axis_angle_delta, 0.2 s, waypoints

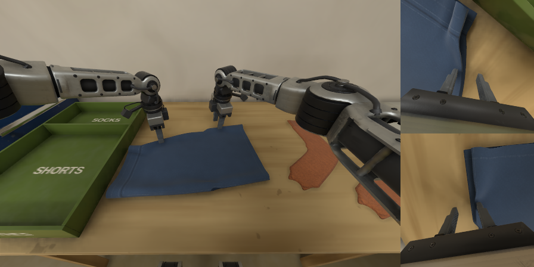R 617 -79 831, 12 4 -99, -95 -28 -13, 44. L 529 160 828, 0 0 -100, 94 34 0, 44. Base. Head 0 40. Camera 125 0 1182, 76 0 -65, 0 -100 0

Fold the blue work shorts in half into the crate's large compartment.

right position: 0.5 0.2 1.6; rotation: 0.20 -0.98 0.00 2.5; gripper: 4.8
left position: 0.6 0.1 1.5; rotation: 0.19 -0.46 0.87 0.1; gripper: 4.8
base: 0.0 0.0 0.0
